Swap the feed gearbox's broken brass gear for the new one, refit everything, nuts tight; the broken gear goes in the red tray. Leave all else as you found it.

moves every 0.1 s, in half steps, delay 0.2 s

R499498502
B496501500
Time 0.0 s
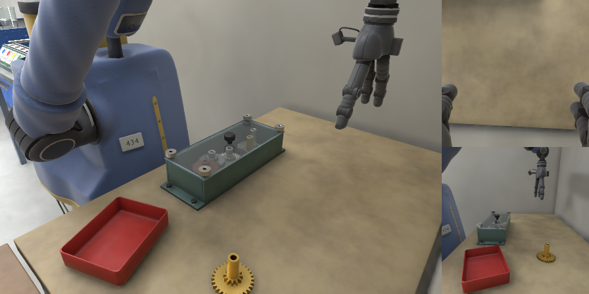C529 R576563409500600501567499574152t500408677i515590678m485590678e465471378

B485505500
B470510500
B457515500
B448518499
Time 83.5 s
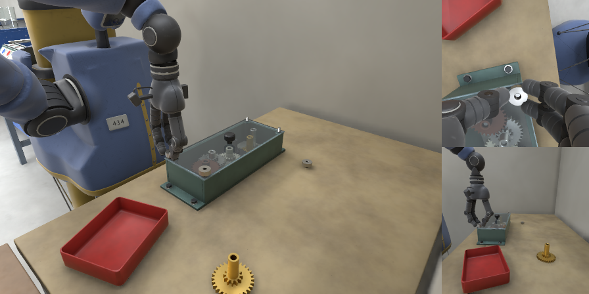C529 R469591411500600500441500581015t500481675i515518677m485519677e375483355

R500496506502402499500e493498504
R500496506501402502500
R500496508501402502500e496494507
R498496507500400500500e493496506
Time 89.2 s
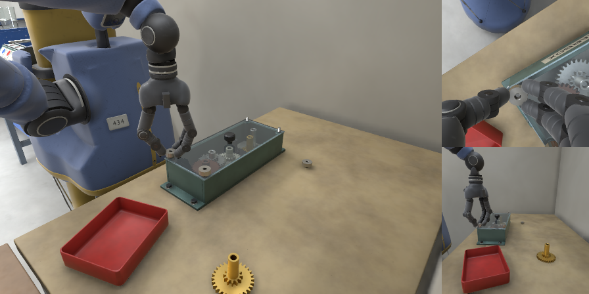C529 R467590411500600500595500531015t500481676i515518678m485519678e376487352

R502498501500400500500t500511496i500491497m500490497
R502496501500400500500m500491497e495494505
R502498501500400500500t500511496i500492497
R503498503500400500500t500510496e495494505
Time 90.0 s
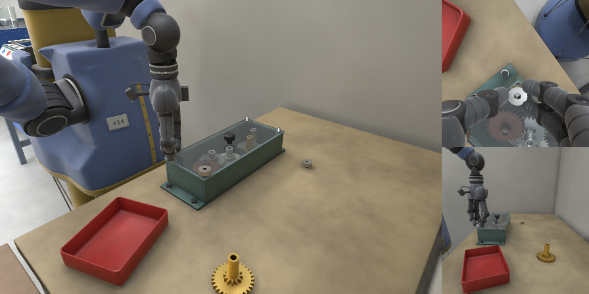C529 R468590411500600500482500598016t500480676i515518678m485519678e375484354

R503498505500400500500
R502496506500400500500e493496504
R502496506500400500500
R500498506500402500500e493496504
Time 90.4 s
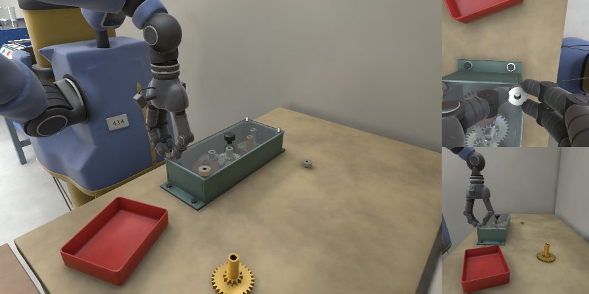C529 R469590411500600500421500561016t500480676i515518678m485519678e375483356

R500498506500402500500
R500496508501400502500e493494506
R500496506501400502500e493496504
R498496507501400502500e490494503
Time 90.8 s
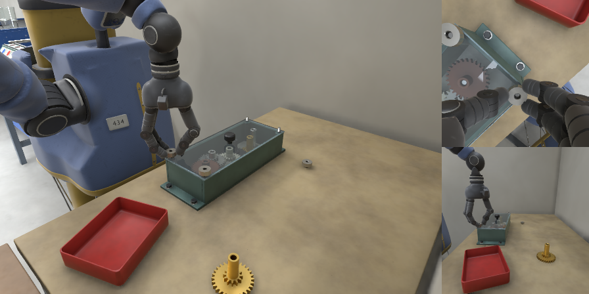C529 R469590411500600499400500494016t500480676i515518678m485519678e374481357

R498498507502400499500
R497498505500402500500e490496503
R497496505501400502500
R495496505501400502500e493494506
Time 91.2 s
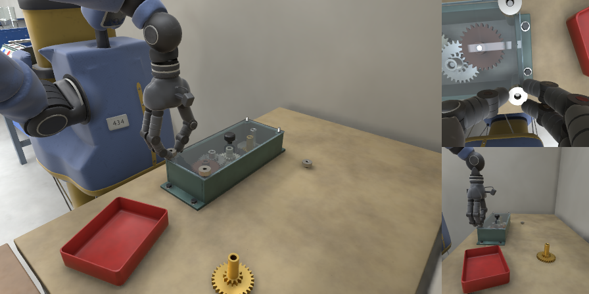C529 R469590412500600500429500429016t500480676i515518678m485520678e374480359

R497498503501400502500
R495496503500402500500e489496505
R497496503500400500500
R496498501500400500500e488498503
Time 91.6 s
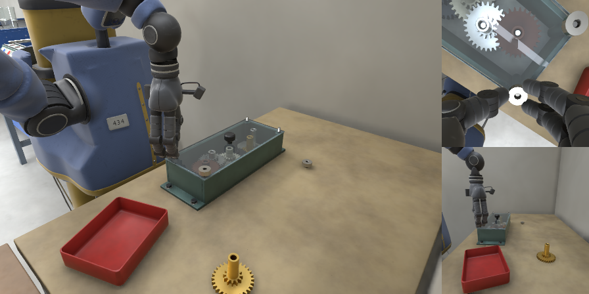C529 R469590412500600500493500400016t500480676i515518678m485520678e373478360

R496498501501406502500t500507497i500493497m500493498
R499496502501438502500t500503499i500498499m500498499
R499496502500482500500t500499500i500501500m500501500
R501496502500534500500t500498500i500502500m500502500e495502497
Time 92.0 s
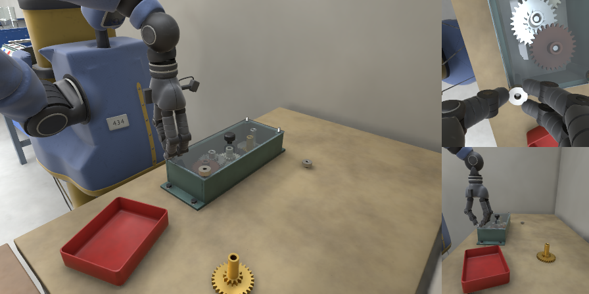C529 R468590412500600500560500420017t500480676i515519678m485520678e371477362

R501496504500574500500t500497500i500503500m500503500
R503496503498596501500t500496500i500504500m500503500e502506493
R502498501498600499500t500498500
R503498503498600499500t500499500i500503500m500502500e502508491
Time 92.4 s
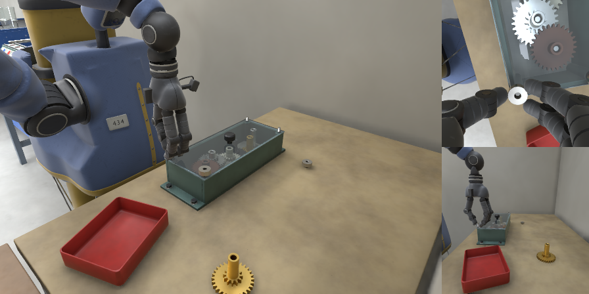C529 R468590412500600501555501416021t500478676i515521678m485522678e372477361

R501498504500600500500t500499500
R502498501500600500500t500498501e501508489
R502498501500600500500
R502498501498598499500e502506491
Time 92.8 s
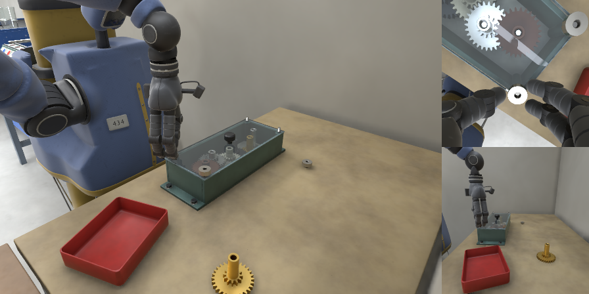C529 R468590412500600500477500403027t500475676i515525678m485525678e373479360

R501498502498598499500t500499500
R501498502500598500500e500508492
R500498500500600500500
R500498500500600500500
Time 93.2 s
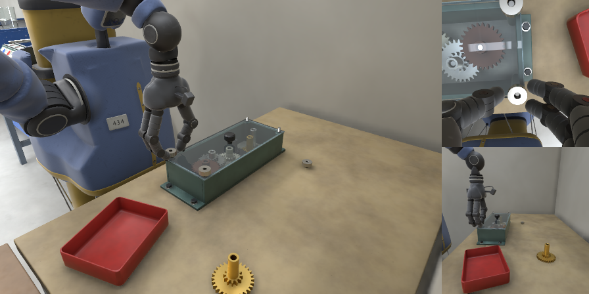C529 R469590412500600500424500435029t500474677i515525678m485525678e374480359

R500498500498598501500e501510489
R500498500498598501500
R501498502498600499500e498506494
R498498501499600498500
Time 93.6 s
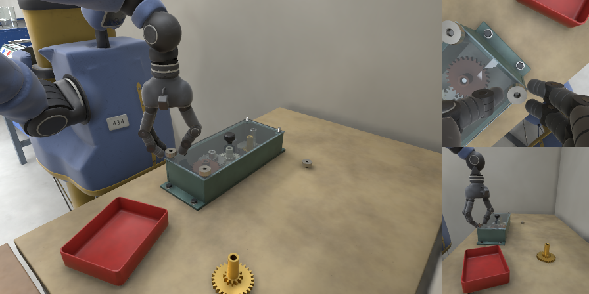C529 R469590411500600500401500510030t500473677i515525678m485525678e374482357

R496498501500598500500e497508490
R498498501500598500500
R499498502498598501500e502508491
R499500502500600500500e498510492
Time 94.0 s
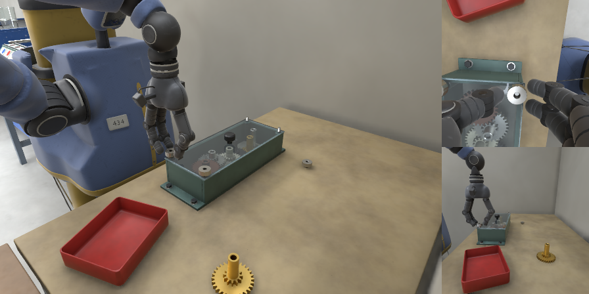C529 R469590411500600500432500573030t500473677i515525678m485525678e374483356

R497498503500600500500
R497498503500598500500e499510490
R499498502498598501500
R499498502498600501500e500508492
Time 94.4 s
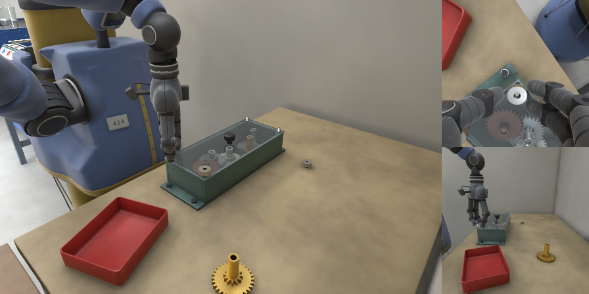C529 R468590411500600500497500600030t500473677i515525678m485525678e375484354

R497498505499600498500
R497498505499598498500e496510491
R499498504500598500500t500505500i500495500m500495500
R500500506500600500500e502508493
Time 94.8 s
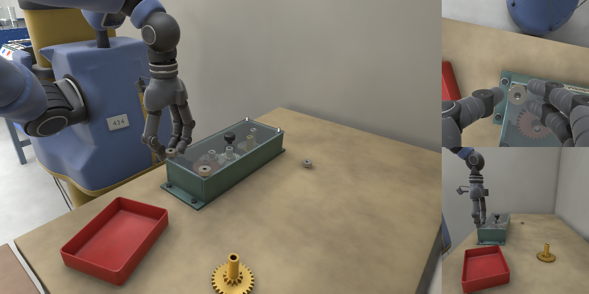C529 R468590411500600500564500577030t500473677i515525678m485525678e375486353

R499502504500594500500t500505500i500495500m500495500
R499500502500560500500t500505500i500495500m500494500
Rt500501500i500499500m500499500
Rt500504498i500497499m500496498
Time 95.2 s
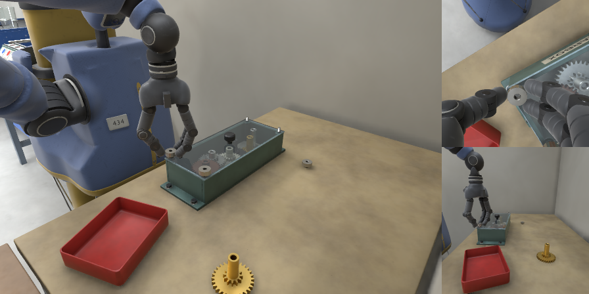C529 R468590411500600500598500518021t500478677i515521678m485521678e376487352

Rt500508497i500494498m500493497
R499498502498494501500t500511495i500492496m500490496
R501496502498460501500i500492497e495496503
R501496502500424500500t500511496i500491497m500490497
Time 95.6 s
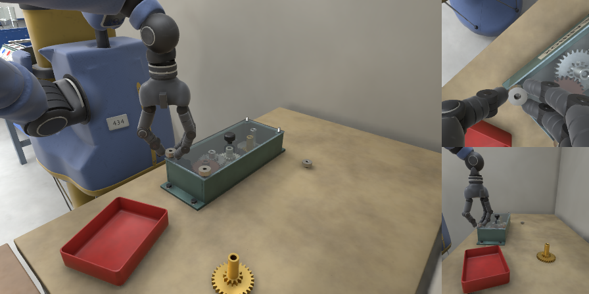C529 R468590411500600501600500508018t500479676i515520678m485520678e376488351

R500496500500404500500e492496502
R502496499500400500500
R502496501500400500500e495494505
R502496501501400502500
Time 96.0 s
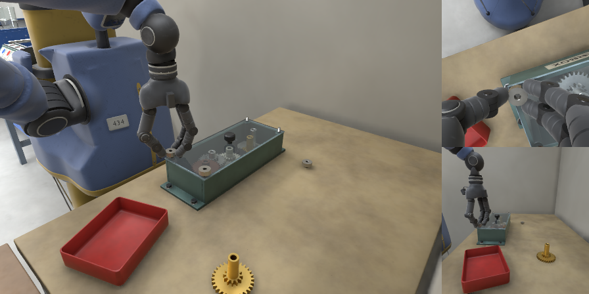C529 R468590411500600500590500543017t500480676i515519677m485520678e376487352

R502496501500400500500e496494507
R503496503500402500500
R503496503500402500500e495494505
R503496503500400500500
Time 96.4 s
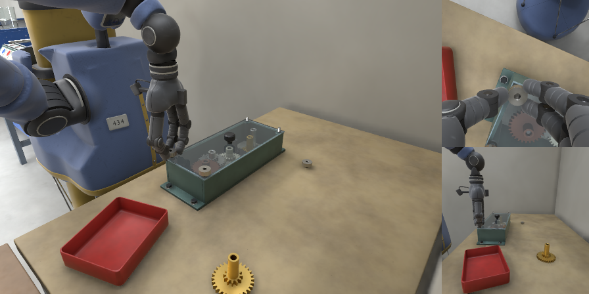C529 R468590411500600500531500595017t500480676i515519678m485519678e375485353

R503496503500400500500e495494505
R503496503500400500500
R502496506500400500500e498494507
R502496506500400500500
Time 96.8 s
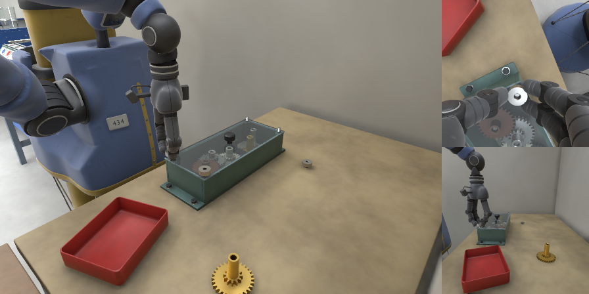C529 R469590411500600500461500592017t500480676i515519678m485519678e375484355

R502496506500400500500e495496505
R502496506500400500500
R500496506500402500500e495496505
R500496506500402500500
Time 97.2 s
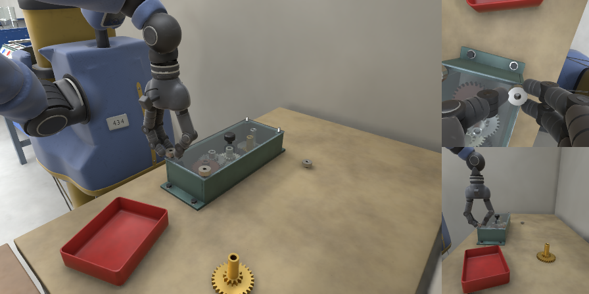C529 R469590411500600500410500543017t500480676i515519678m485519678e375482356

R500496506500400500500e493494506
R499496504500400500500
R497496505500400500500e493496506
R497496505501400502500
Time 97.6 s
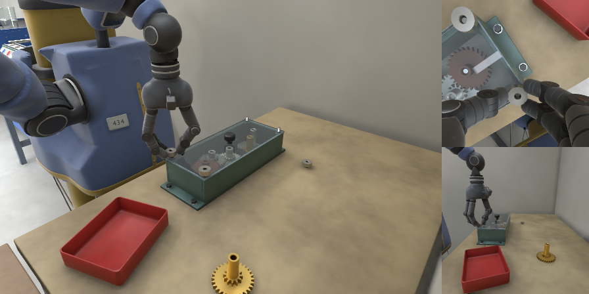C529 R469590412500600500404500473017t500480676i515519678m485519678e374481358

R497496505501400502500e493496506
R497496505500400500500
R497496505500402500500e489496505
R497496503500402500500
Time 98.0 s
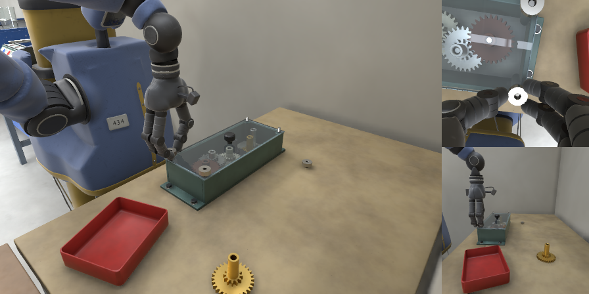C529 R469590412500600500446500416017t500480676i515519678m485519678e374479359

R497496503501400502500e491494504
R497496503501400502500
R496496501500400500500e491496504
R498496501500410500500t500507498i500494498m500494498
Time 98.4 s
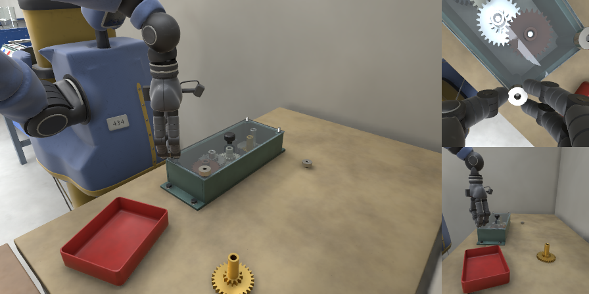C529 R468590412500600500515500401017t500480676i515519678m485519678e372478361

R499496502500446500500t500502499i500498499m500498499
R499496502500492500500t500499500i500501500m500501500
R501496504500544500500t500498500i500502500m500502500e497502497
R501494504500580500500t500497500i500503500m500503500
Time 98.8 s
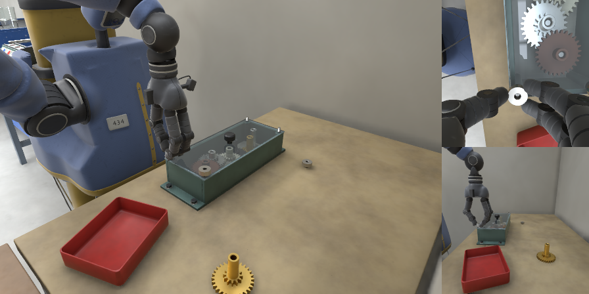C529 R468590412500600500566500425018t500480676i515519678m485520678e371477362

R503494503500596500500t500496500i500504500m500504500e502506493
R503498503500600500500
R503498503498600501500e504508491
R502500501498600501500t500499500
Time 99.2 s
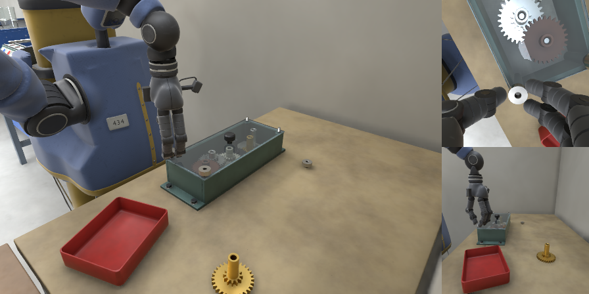C529 R468589412500600500527500404025t500476676i515523678m485523678e372478361

R502498501498600499500t500499500e502508491
R502498501499600498500
R501498502499598498500e500508492
R501498502500598500500
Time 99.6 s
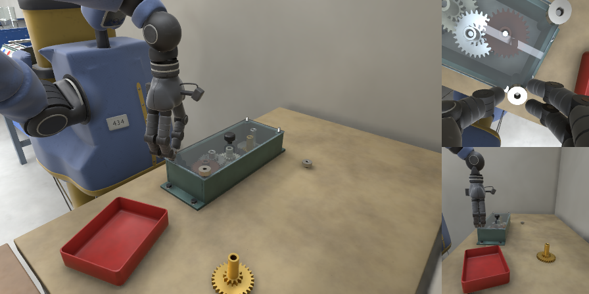C529 R469590412500600500456500410029t500474677i515525678m485525679e373479359

R501498502500598500500e502508493
R500498500500600500500
R500498500498600501500e502508491
R500498500498600501500
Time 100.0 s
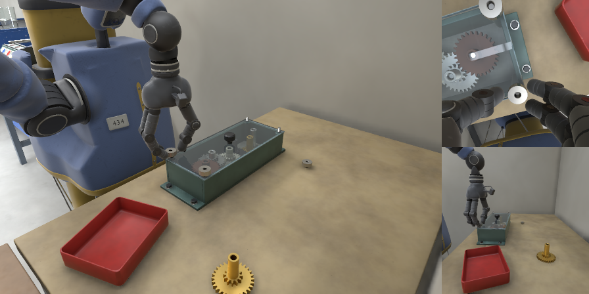C529 R469590412500600500408500461029t500473677i515525678m485525679e374481358

R501498502498600501500e500508492
R500498500499598498500
R498498501499598498500e497510490
R498498501500598500500
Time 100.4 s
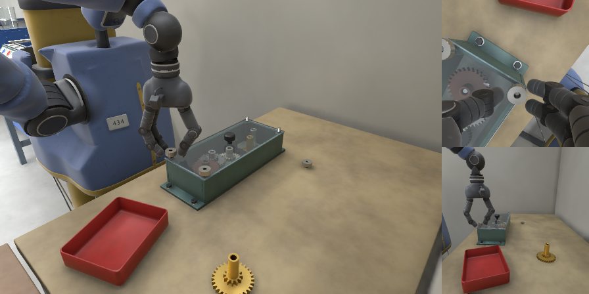C529 R469590411500600500405500531029t500473677i515525678m485525679e375482357

R498498501500600500500e502508493
R498500501498600501500
R497498503498598501500e500508492
R497498503500598500500e498508492
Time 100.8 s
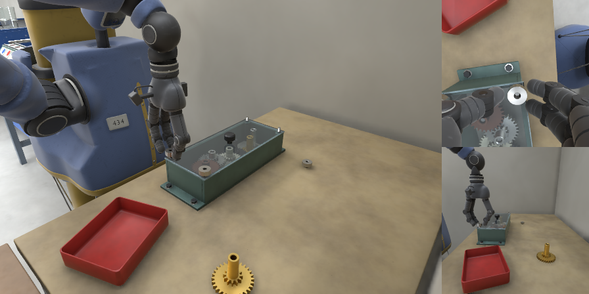C529 R469590411500600500449500586029t500473677i515525678m485525679e375484355

R497498503500600500500
R497498503500600500500e497510490
R499498504500598500500
R499498504498598499500e498508492
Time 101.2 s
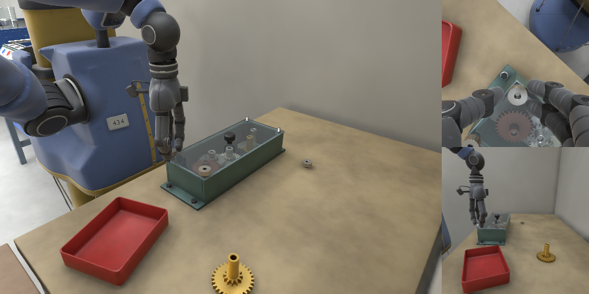C529 R468590411500600500519500598029t500473677i515525678m485525679e375485354

R499498504498598501500
R497498505500600500500t500505500i500495500m500494499e500510492
R499500504500600500500
R499500504499586498500t500505500i500495500m500494500e498508492
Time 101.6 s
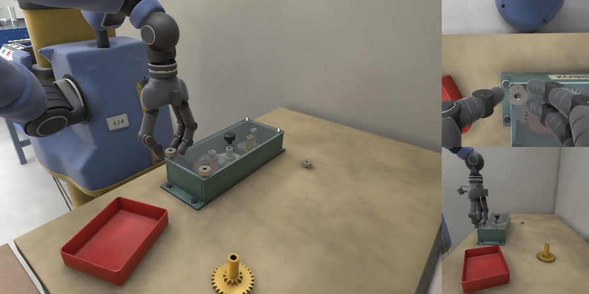C529 R468590411500600500578500562029t500473677i515525678m485525679e376486353

R499500504500550500500t500505500i500495500m500499500
R499498504500518500500t500501500i500499500m500499500
Rt500505498i500496498m500495498
Rt500509496i500493497m500491497
